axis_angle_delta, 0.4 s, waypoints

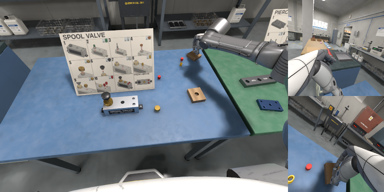R 822 -405 56, 3 0 -100, 100 -4 3, 2, tips 18 38 122, 19 65 123, 7 47 72, -11 44 64. L 413 514 330, 75 6 -66, -7 -98 -18, 104, tips 9 10 133, 25 -112 135, 6 -113 135, -11 -113 131. Base. Head -6 54. Camera 128 -7 576, 58 -6 -81, -10 -100 0

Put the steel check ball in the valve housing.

right position: -7.0 6.5 1.2; rotation: 0.01 0.01 1.00 8.4; gripper: 0.0; thumb: 0.0 0.5 -0.2; index: 0.1 -0.4 -0.2; middle: 0.0 0.1 -0.3; ring: 0.0 0.1 -0.2
left position: -0.1 0.0 0.0; rotation: 0.52 -0.85 0.07 0.1
base: 0.0 0.0 0.0
head: 0.2 0.0
